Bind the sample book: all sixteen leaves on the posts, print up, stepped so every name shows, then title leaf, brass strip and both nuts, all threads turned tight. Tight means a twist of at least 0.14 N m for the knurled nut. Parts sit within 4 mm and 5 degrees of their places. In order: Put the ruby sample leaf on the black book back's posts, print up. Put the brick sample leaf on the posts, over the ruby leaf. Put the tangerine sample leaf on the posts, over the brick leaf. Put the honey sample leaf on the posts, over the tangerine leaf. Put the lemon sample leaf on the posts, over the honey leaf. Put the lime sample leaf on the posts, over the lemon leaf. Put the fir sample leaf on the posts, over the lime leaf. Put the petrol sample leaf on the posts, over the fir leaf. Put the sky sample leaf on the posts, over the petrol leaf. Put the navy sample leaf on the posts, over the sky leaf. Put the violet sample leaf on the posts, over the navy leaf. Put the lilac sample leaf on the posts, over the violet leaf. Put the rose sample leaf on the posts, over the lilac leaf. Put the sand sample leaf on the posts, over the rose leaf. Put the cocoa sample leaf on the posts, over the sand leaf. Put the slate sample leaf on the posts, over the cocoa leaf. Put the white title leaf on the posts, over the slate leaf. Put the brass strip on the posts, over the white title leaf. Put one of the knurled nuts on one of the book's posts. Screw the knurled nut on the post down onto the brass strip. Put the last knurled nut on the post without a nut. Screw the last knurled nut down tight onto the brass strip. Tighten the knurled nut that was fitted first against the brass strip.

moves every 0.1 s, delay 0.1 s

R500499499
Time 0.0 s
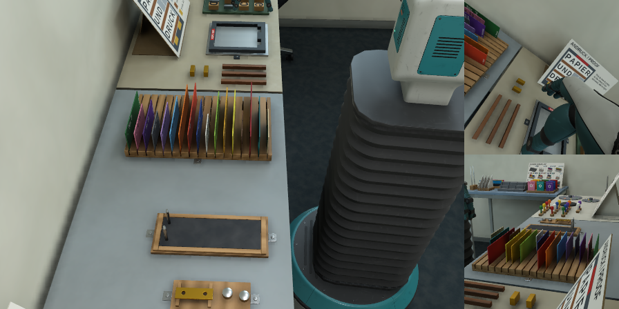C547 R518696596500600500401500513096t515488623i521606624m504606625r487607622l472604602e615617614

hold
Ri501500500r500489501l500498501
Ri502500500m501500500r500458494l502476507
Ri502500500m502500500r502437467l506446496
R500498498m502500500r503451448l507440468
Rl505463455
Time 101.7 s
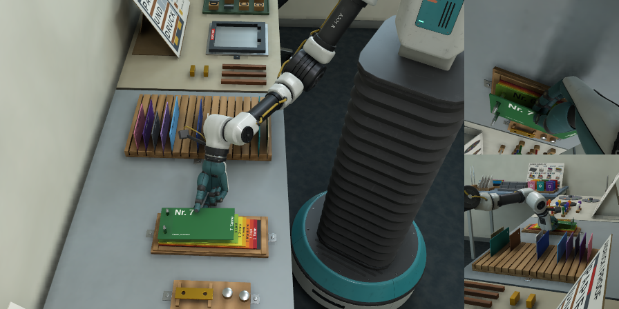C547 R478748430470520407514598517000t515539625i524552625m506553625r490543556l478542551e554702518

R501496501513500499500t500496500i500504500m500504500
R502495501520500499500t500496500i500504500m500504500
R502495502524500499500t500497500i500503500m500503500
R501495503526500499500
R501495504526501499500
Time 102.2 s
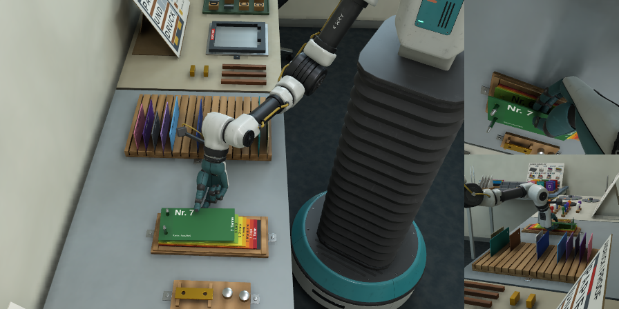C547 R478748431471543415515590540009t514533625i524557625m506558625r490543556l478542551e553699510

R502491506520498500500
R503484511511492501500
R506477520505486502500
R511473528503482503500t500501500i500501500r500499502l500499501
R517471536504478503500m500501500r500498506l500498505
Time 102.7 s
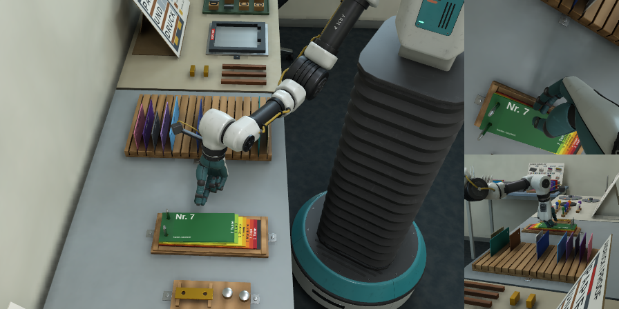C547 R479744437478565428509575565009t514533625i524557625m506558625r490543556l478542551e552696504

R522470542505474504500t501501500i500502500r500499504l500499504
R527470547507472505500i500501500r500499503l501499503
R531472551509471506500r500498504l501498503
R534476554510470507500l501499503
R535480555511470509500
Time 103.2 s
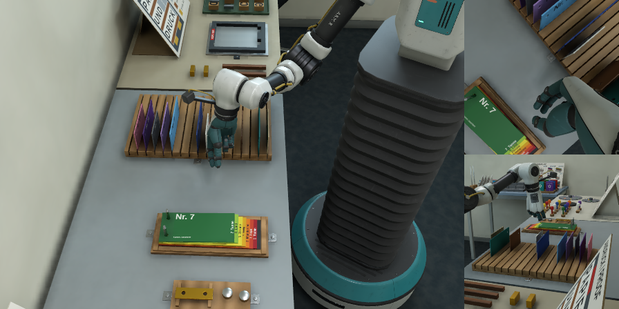C547 R492730459504573431472567569009t515534625i524559625m506559625r490540562l479539556e552702529

R536485554511470511500r500500502l500500501
R535490553511471513500r500501501l500500501
R534496550511471514500r500501501l500500501
R531501544511473515500r500501501l500501501
R528504539510474516500
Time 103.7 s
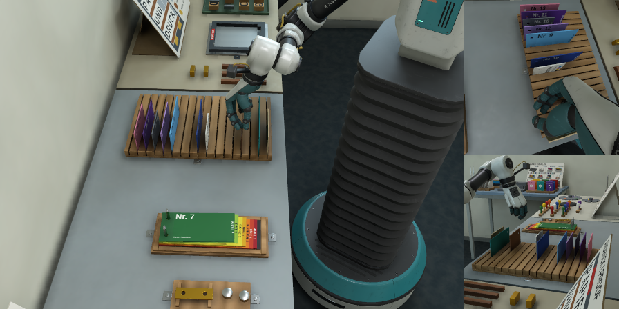C547 R509724488516587454428543554009t515534625i524559625m506559625r490540565l478539559e552693568

R524508534508475518500
R521512530507476519500
R517514525506479519500
R512513519504482517500
R507512513503486514500
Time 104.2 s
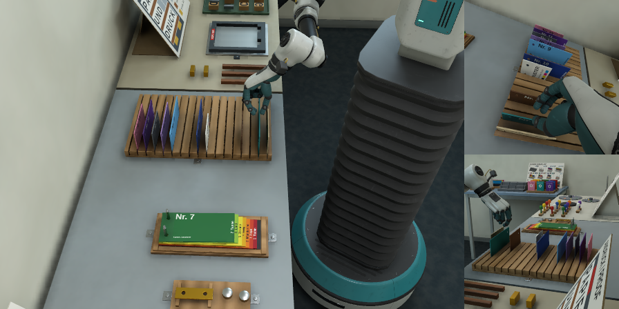C547 R520729507503596472403509521009t515534625i524559625m506559625r490540566l478539559e565681593

R503509508502489510500
R502505503
R501501499500498502500
hold
hold
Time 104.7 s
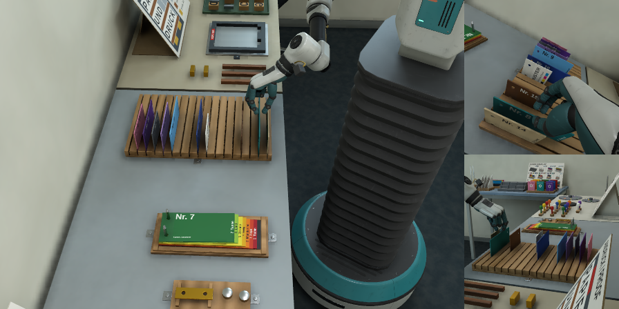C547 R522733512492596475400493504009t515534625i524559625m506559625r490540566l478539559e575678599

hold
hold
R500500498
R500501497
hold
R501500497
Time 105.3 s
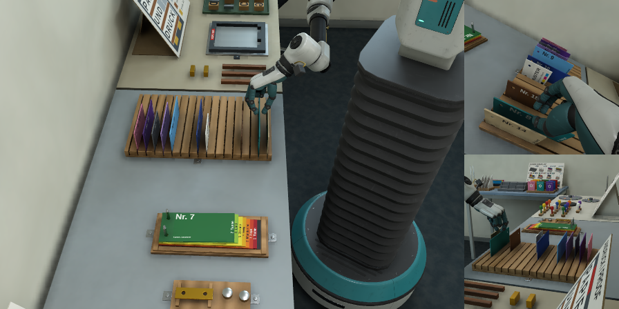C547 R522733511492596475400493505009t515534625i524559625m506559625r490540566l478539559e575679598

hold
hold
hold
R500503498
R500507498
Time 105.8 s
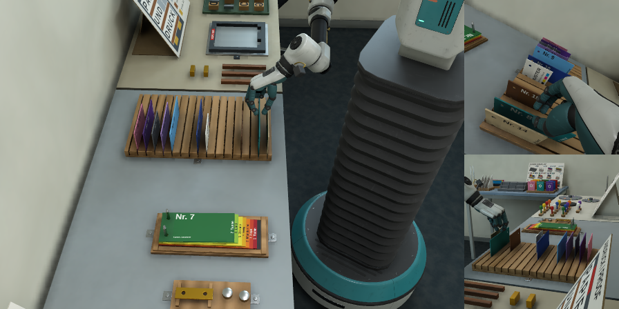C547 R522734511492596475400493505009t515534625i524559625m506559625r490540566l478539559e576680598

R501509498
R502510498
R501509498
R500507498
hold
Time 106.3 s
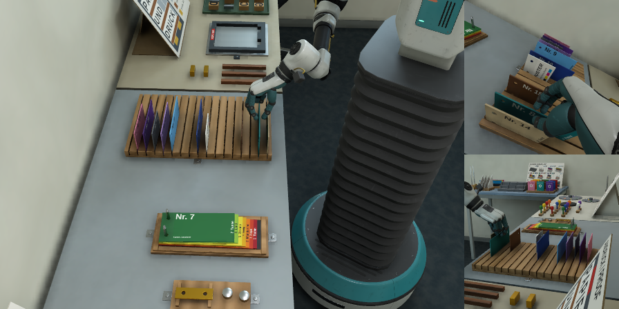C547 R522739511492596475400493505009t515534625i524559625m506559625r490540566l478539559e582685595

R501501498
R501499498
hold
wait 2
Rt500506500i500496500m500495500
hold
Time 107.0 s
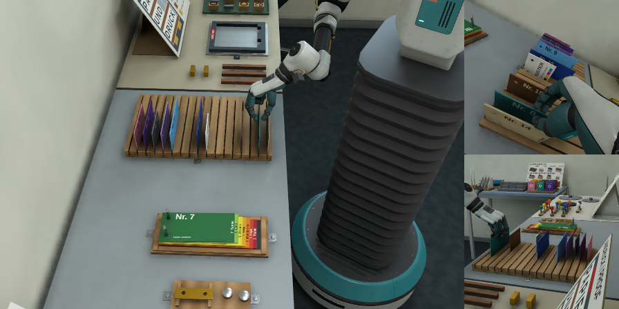C547 R522740511492596475400493505009t515534625i524559625m506559625r490540566l478539559e584685595

Rt500506500i500495500m500495500
Rt500505500i500495500m500495500
Rt500503499i500499500m500499500
Rt501510496i499497498m500497498r500500499l501500499
Rt502518493i498494497m499494496r500500497l501500497
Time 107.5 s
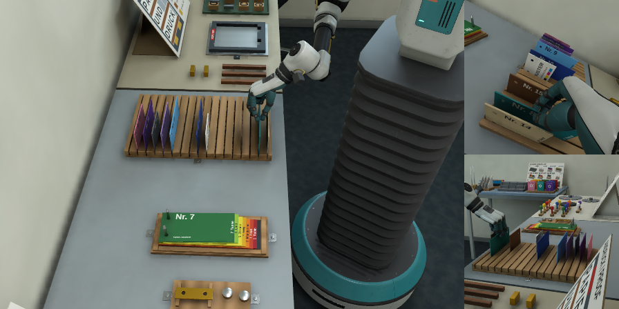C547 R522739511492596475400493505000t515539626i524554626m506554626r490540566l478539559e583685595

Rt502522491i498491496m499491495
R501497498t502520492r500500497l501500497
R500488498i498490496m500490495r500500497
R500478498l500500498
R499469492499500500500r500500497l500500498
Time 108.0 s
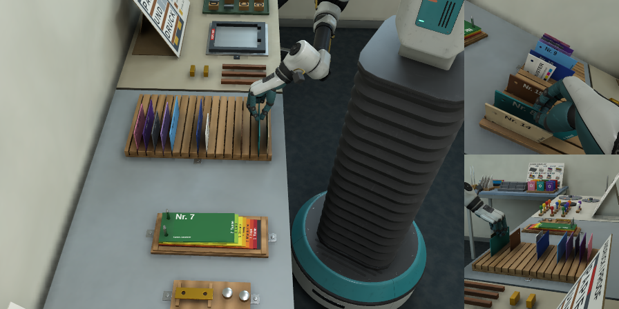C547 R522738511492596474400493505000t515541624i524554625m506554625r490540562l479539556e582684595

R498465484
R497470476501501500500r500501497l500501498
R498479470502501500500
R501484467502501499500
R501484467503502500500r500501498l500501499
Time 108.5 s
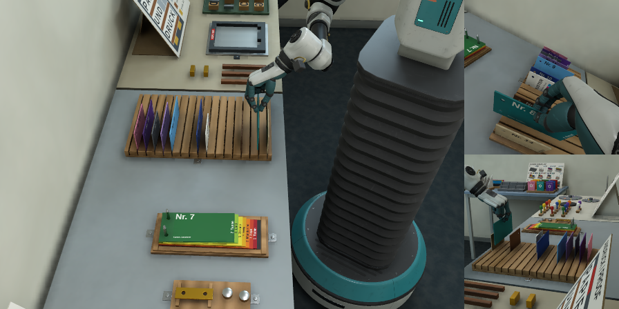C547 R520724503492596475400493506000t516541624i524554625m508554625r490541558l479540553e578691588

R497482465501502493500
R493479460497502482500
R485480462496503476500m498490495r499501499l500501499
R479488468497506474500
R476495474498508473500
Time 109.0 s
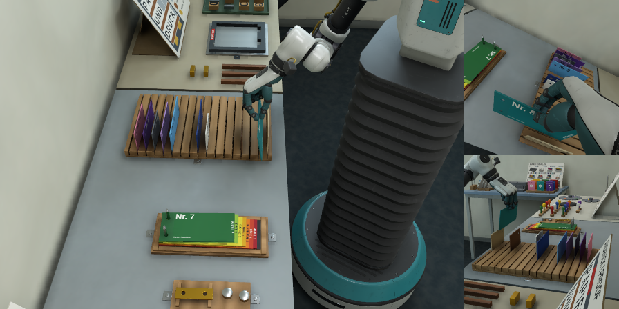C547 R518715484511595472401514509000t516541624i524554625m507554625r490542556l478542551e569706557

R471498472496511471500
R465501468494515468500
R461504465492518468500
R460508464491520469500
R461512463489523472500
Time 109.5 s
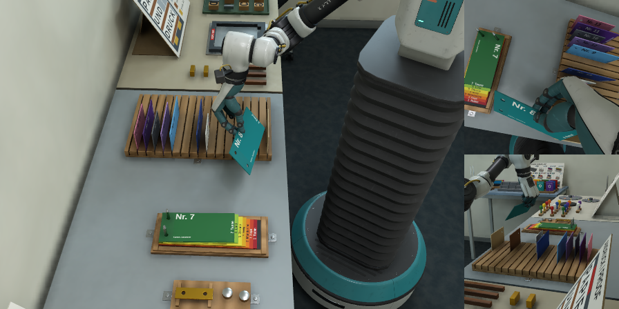C547 R503714469550576458426563524000t515541624i524554625m507554625r490542556l478542551e539692547

R463516462488526474500
R468519464487528477500
R472521465486531480500
R478523468486533483500
R483525469487535486500
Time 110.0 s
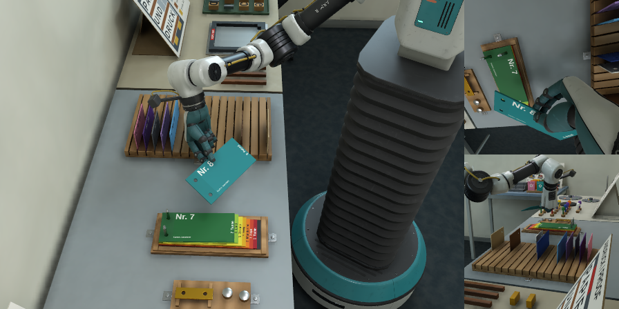C547 R485721448550538422474592528000t515541624i524554625m507554625r490542556l478542551e534688528

R489526473488536490500
R494527476489537493500
R499524481491534496500
R502521485493531497500
R503516491495526499500
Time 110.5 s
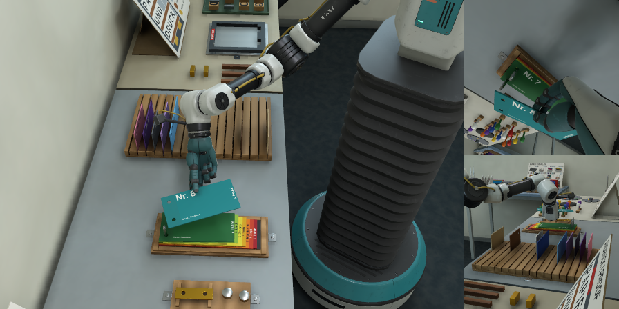C547 R477733433500514401504599514000t515541624i524554625m507554625r490542556l478542551e543696526

R503512495496521500500
R502507498498514500500t503520492r500501500
R502502499
R501499500
hold
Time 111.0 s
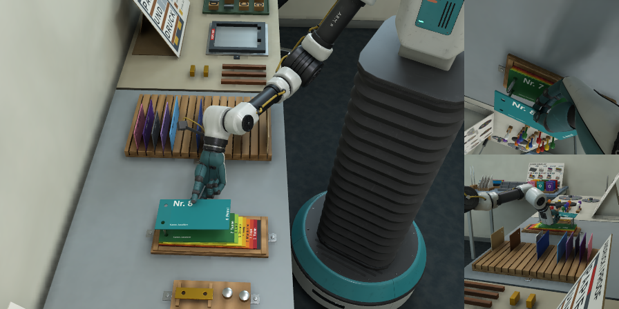C547 R476738429470508405508599506000t516541624i524554625m507554625r490543556l478542551e553702524

hold
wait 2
R502497501
R502497502
hold
hold
